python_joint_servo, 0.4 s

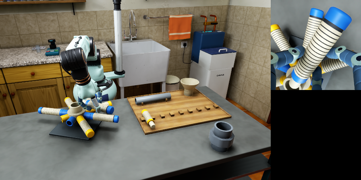R joints 12 55 30 12 105 37, 608 -79 152, -22 23 -95, 64 -70 -32, 39, tips 0 -29 146, 22 15 145, -22 15 145. Torso joints 311. Base. Camera 1371 -152 594, -85 29 -44, 33 94 -2
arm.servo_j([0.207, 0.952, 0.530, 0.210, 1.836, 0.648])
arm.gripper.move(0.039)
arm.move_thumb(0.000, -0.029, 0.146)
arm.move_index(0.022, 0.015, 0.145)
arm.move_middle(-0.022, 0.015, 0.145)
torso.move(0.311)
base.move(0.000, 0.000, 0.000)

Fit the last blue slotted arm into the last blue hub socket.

arm.servo_j([0.418, 0.944, 0.564, 0.352, 1.662, 1.238])
arm.gripper.move(0.025)
arm.move_thumb(0.000, -0.015, 0.141)
arm.move_index(0.009, 0.005, 0.139)
arm.move_middle(-0.010, 0.005, 0.140)
